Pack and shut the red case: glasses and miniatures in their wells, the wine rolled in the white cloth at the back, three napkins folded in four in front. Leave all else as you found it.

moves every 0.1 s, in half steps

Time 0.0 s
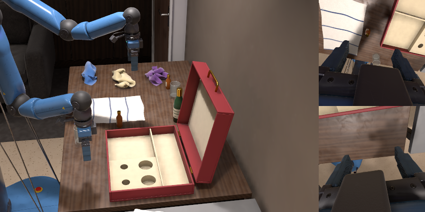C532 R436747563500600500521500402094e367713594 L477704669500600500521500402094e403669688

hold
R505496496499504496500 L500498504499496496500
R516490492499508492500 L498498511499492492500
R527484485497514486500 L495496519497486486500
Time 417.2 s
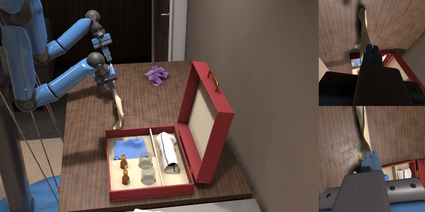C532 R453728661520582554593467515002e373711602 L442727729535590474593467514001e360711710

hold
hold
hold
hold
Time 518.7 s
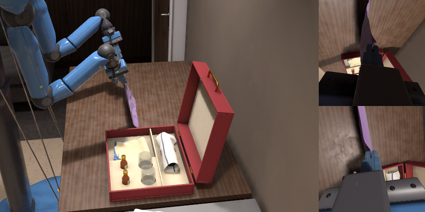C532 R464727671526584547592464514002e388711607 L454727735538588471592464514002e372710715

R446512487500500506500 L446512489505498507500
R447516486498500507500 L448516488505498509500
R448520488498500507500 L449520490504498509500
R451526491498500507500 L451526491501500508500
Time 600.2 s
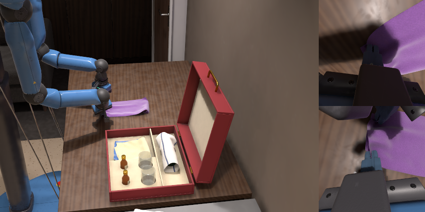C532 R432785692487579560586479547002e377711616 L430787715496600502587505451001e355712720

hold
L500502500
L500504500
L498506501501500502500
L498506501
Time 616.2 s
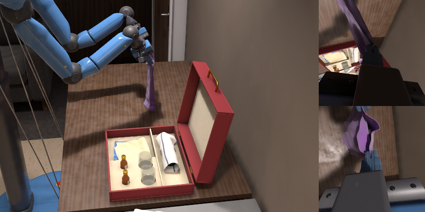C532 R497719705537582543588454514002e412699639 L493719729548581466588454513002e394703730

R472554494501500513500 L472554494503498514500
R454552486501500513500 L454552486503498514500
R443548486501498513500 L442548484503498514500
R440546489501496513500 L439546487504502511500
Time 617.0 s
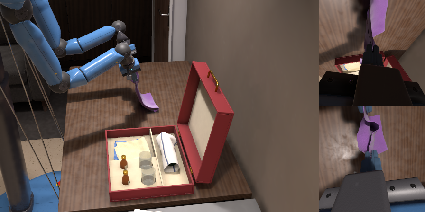C532 R475741700519587545593470519002e399707630 L472741724531590471595469506002e378709725

R441544486502492510500 L441544486508510510500
R442546488501490508500 L441546486508512510500
R443548490503488507500 L443548486509514512500
R444550489505488509500 L444550488509514512500
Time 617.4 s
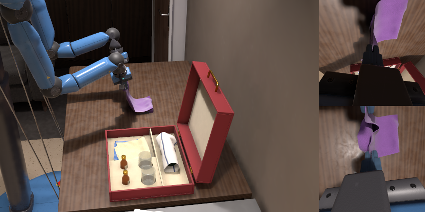C532 R463751697510587548593475526002e391709625 L459751721522594474597476496002e369711722

R444550489505488509500 L444550489511516511500
R446548489505488507500 L446548487510516509500
R446548489505486507500 L446548487510516509500
R448552488505486507500 L448552488511518511500
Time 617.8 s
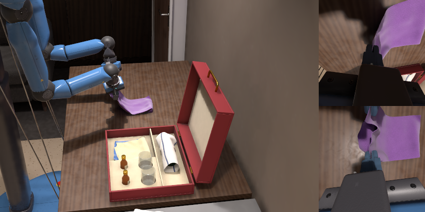C532 R451762695500586552592479534002e384711620 L447762718512597480597484483002e360711721

R451554489507486506500 L451554489511520511500
R453556490508486505500 L453556490513522512500
R453556490510488505500 L455556490515524511500
R456556491510488503500 L457556489514526509500
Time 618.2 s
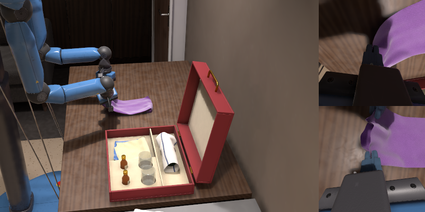C532 R441773693492583556589481541002e379711617 L437773716502599487595494468002e356712720

R458556491509488501500 L460554490514524508500
R467544493507490502500 L467544493510520505500
R479530495504494500500 L477530496508514503500
R490514497 L489514498
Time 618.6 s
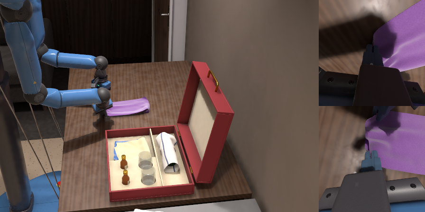C532 R433785691487579560586479547002e377711616 L429785714495600497588503452002e353711720

L497504499500502500500
R500500500
hold
hold
hold
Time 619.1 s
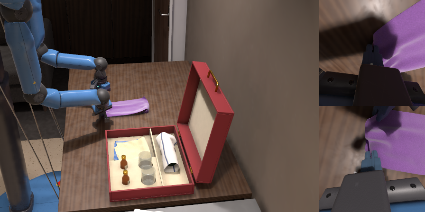C532 R432785691487579560586479547002e377711616 L429785714495600497587503451002e353711720

L496500501501500497510
L493502503502500495519
L487504505504500494500
L483506507504500494530
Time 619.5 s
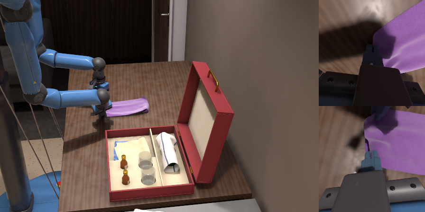C532 R433785691487579560586479547002e377711616 L427786715498600499587501451002e350711721

L482504509
L480502510499500498526
L482500509500500500500
L484498508
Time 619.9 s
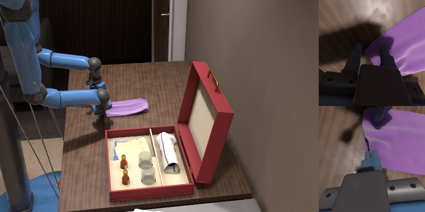C532 R432785691487579560586479547002e377711616 L423786717500600500587500451042e345711721

L490492506
L493484505
L494480502
L496480501
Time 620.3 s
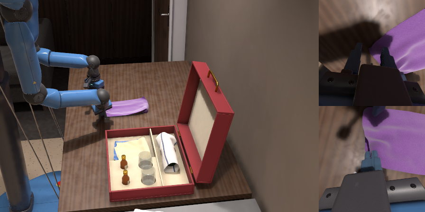C532 R432785691487579560586479547002e377711616 L421783718500600500587500451042e343710721

L498480501
L498480501
L498484501
L498488501
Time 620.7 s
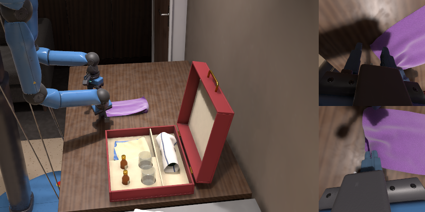C532 R432785691487579560586479547002e377711616 L421780718500600500587500451042e342710721

hold
hold
hold
hold
L499516496499492498500
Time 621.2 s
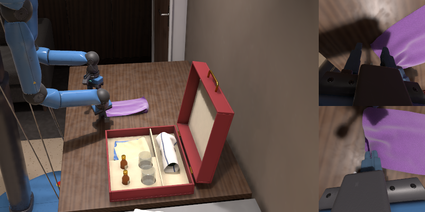C532 R432785691487579560586479547002e377711616 L421779718500600500587500451042e341710721

L495532493499484496500
L493536492498482494500
L493534492498482494500
L493520494499488498500
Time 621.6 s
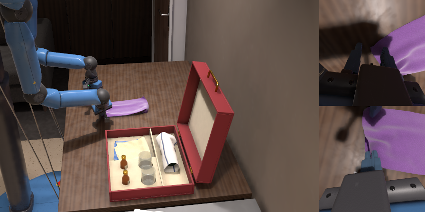C532 R432785691487579560586479547002e377711616 L420786717503600499593497463042e340710721

L497506499
L500500500
hold
hold
L500502500
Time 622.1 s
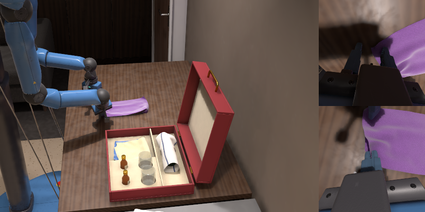C532 R432785691487579560586479547002e377711616 L419787716503600499593497464042e340710721

L500504500
L500506500
L500506500
L500508500
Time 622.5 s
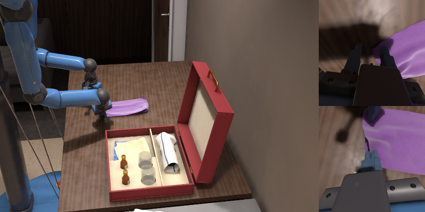C532 R432785691487579560586479547002e377711616 L419788716503600499593497464042e340710721

L500508500
L500506500
L500504500
hold
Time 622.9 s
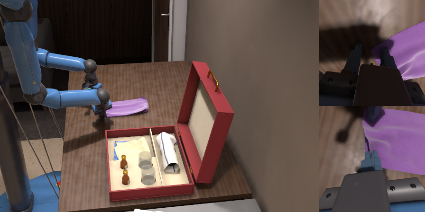C532 R432785691487579560586479547002e377711616 L419789716503600499593496464042e340710721

hold
L502504499500500500495
L504504499500500500489
L506504498
L504506499500500500491
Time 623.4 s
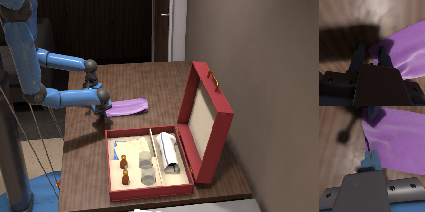C532 R432785691487579560586479547002e377711616 L420789716504600499593496464031e341710721

L502506499
L502506499500500500494
L504506499
L504506499501500502494
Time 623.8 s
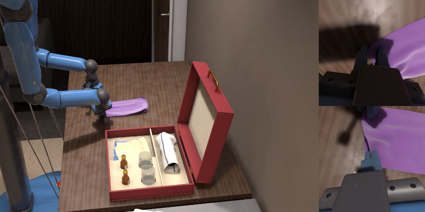C532 R432785691487579560586479547002e377711616 L421789716504600499593495464020e341710721

L504506499
L504506499501500502495
L504506499
L504506499500500500497
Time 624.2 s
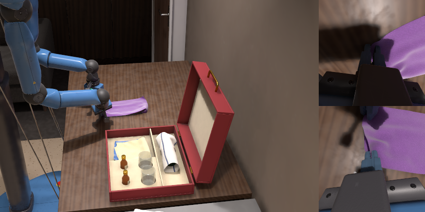C532 R432785691487579560586479547002e377711616 L422789715504600499593496464009e343710721

L504506499
L504506499501500502495
L504506499
L504506499
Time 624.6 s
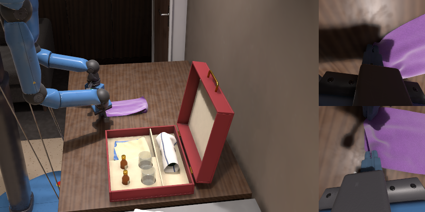C532 R432785691487579560586479547002e377711616 L423789715504600499593496464001e344711721

hold
hold
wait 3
L504500499
L506490498
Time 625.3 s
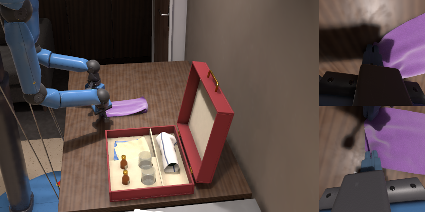C532 R432785691487579560586479547002e377712616 L424789715503600499593497464001e344711721

L509480496
L513474495
L518476495
L520480496
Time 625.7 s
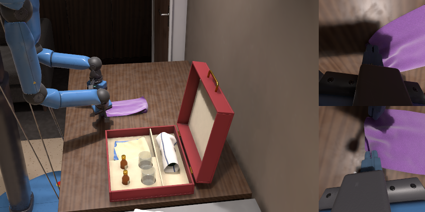C532 R432785691487579560586479547002e377712616 L427784714503600499593496464001e346711721

L523488499
L528494500
L525498499
L516498498
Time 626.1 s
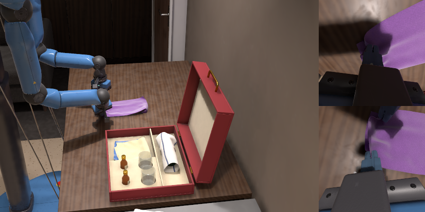C532 R432785691487579560586479547002e377712616 L432783714503600499593497464001e351711721

L508498499
hold
hold
hold
hold
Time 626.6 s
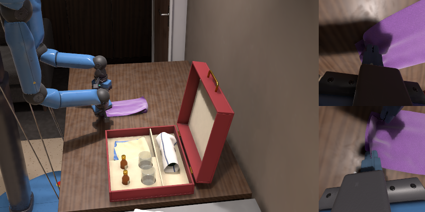C532 R432785691487579560586479547002e377711616 L433782714503600499593497464001e352711721

L501502502
hold
hold
hold
L494500500
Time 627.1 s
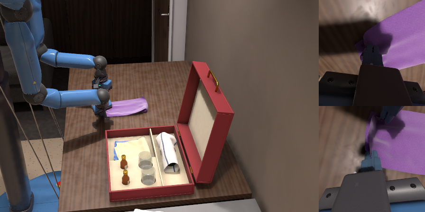C532 R432785691487579560586479547002e377711616 L433783714503600499593497464001e352711721

L487500501
L484502502501500502500
L479502502501500504500
L477502502
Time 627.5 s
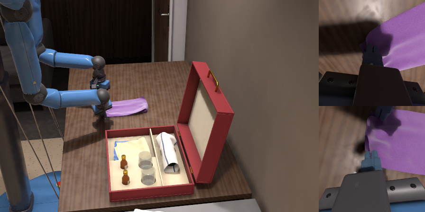C532 R432785691487579560586479547002e377711616 L430783714502600500593498464001e350711721

L479502502501500502500
L481506501
L486510501
L492514501499500498500
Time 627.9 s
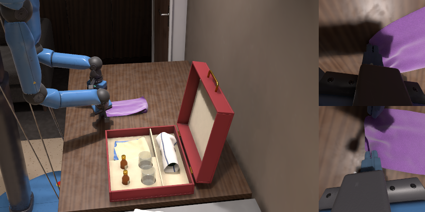C532 R432785691487579560586479547002e377711616 L426784714501600500593499464001e346711721

L496518501499500496500
L503516501501500504500
L509510501504500511500
L516506498504500511500
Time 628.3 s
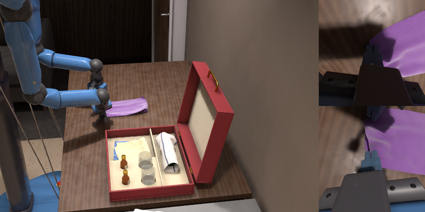C532 R432785691487579560586479547002e377711616 L426788715499600501593502464001e349711721

L519502499503500507500
L520500501502500506500
L520500501502500506500
L520500501502500506500
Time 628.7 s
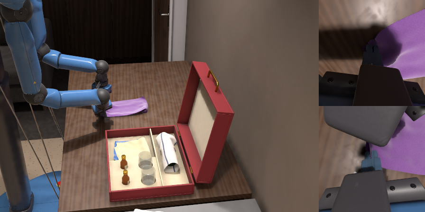C532 R432785691487579560586479547002e377711616 L430788715493600503593507464001e356712720

L519498499501500504500
L516498498501500504500
L511500500
L504500500
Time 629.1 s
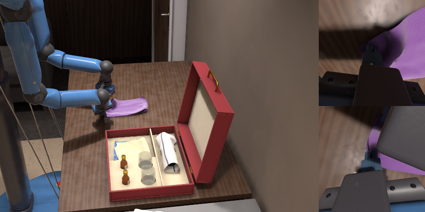C532 R433785691487579560586479547002e377711616 L434788715491599504593510465001e362711720

hold
hold
hold
L500500500
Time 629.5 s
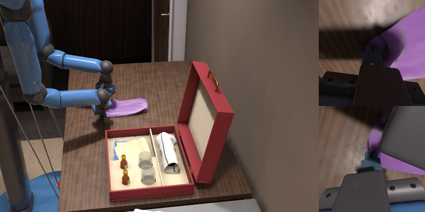C532 R432785691487579560586479547002e377711616 L434788715491600504593510465001e362711720

hold
L500498500499500496500
L498496501496500489500
L494494500492500479500
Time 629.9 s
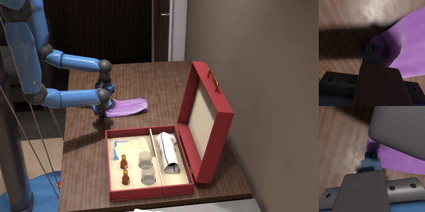C532 R433785691487579560586479547002e377711616 L434787715497600501593504464001e359712720

L491492499490500474500
L492490501488500470500
L494488500488500468500
L496488500488500468500
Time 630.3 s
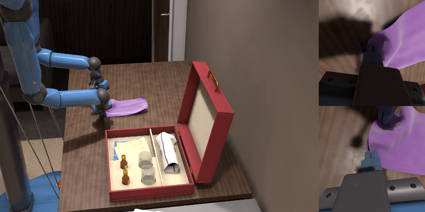C532 R432785691487579560586479547002e377711616 L432785715516598494592483465001e345711721

L497490499488500468500
L500492500487500466500
L503494501489500466500
L506494500490500468500
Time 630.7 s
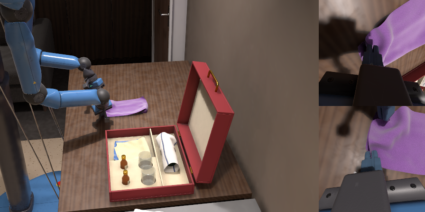C532 R432785691487579560586479547002e377711616 L432784715540590485585457468001e332708719

L508496499488500468500
L513498499488500470500
L519502499491500476500
L521502498493500483500
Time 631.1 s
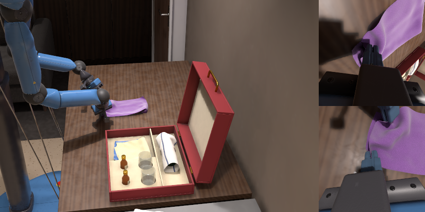C532 R432785691487579560586479547002e377711616 L436783714559577477572437472001e328707716

L517502500496500489500
L511500500497500493500
hold
hold
hold
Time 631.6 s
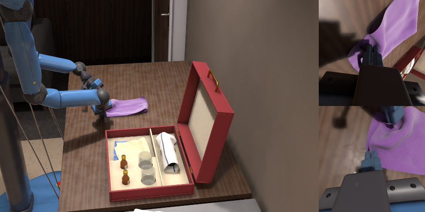C532 R432785691487579560586479547002e377711616 L438784714562574476569433473001e329707715

hold
hold
L499500498
hold
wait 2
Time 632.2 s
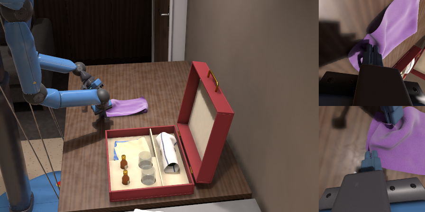C532 R432785691487579560586479547002e377711616 L437784714562574476570433473001e329707715

L498502501502500506500
L496504501505500513500
L494506502508500521500
L491508504510500526500
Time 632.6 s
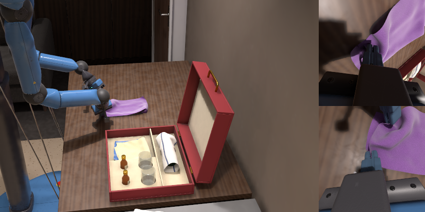C532 R432785691487579560586479547002e377711616 L436785715553582480577443471001e331708716

L491508504510500526500
L491506504510500526500
L494506502511500528500
L498506501511500528500
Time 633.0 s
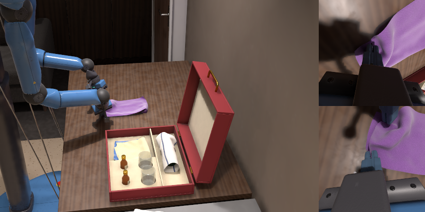C532 R432785691487579560586479547002e377711616 L435786715538592486585460467001e336709719

L498508501511500528500
L500506500511500528500
L500504500511500528500
L500506500511500528500
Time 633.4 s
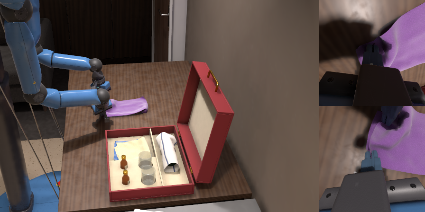C532 R432785691487579560586479547002e377711616 L435788715515599495592484465001e347711720

L500508500509500529500
L500506500509500529500
L500506500508500521500
L500506500505500513500
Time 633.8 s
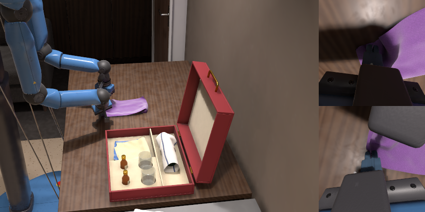C532 R432785691487579560586479547002e377711616 L435789715499600501593501464001e358712720

L498504501503500507500
hold
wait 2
L496504501500500500510
L493504503501500502513
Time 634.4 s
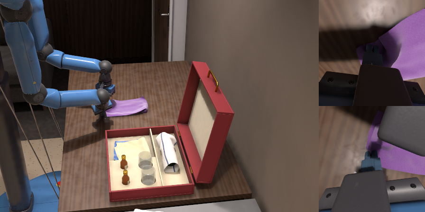C532 R432785691487579560586479547002e377711616 L435789715495600502593505465001e360711720

L491504504
L491504504501500502516
L493504503
L493504503498500501507
